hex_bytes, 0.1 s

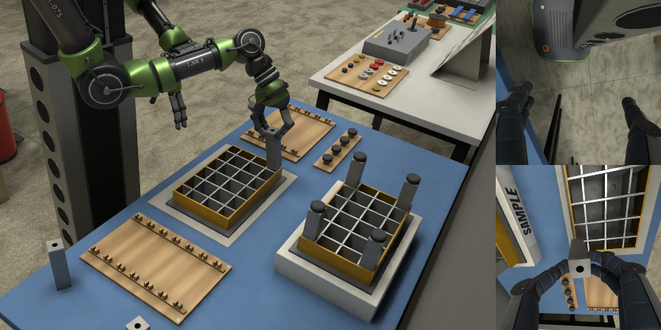R 126 641 1013, 14 99 4, -82 9 57, 24, tips 0 -19 144, 12 22 146, -12 22 147. L -182 745 1245, -7 99 7, -69 -10 72, 126, tips 0 75 145, 12 -74 147, -12 -74 147. Base. Camera 822, 6 60 80, 100 -9 0

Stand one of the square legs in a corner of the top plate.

8007FA832800800800EE9800800800800800800800800800800800800800800800000800800800800800800800800800800800800
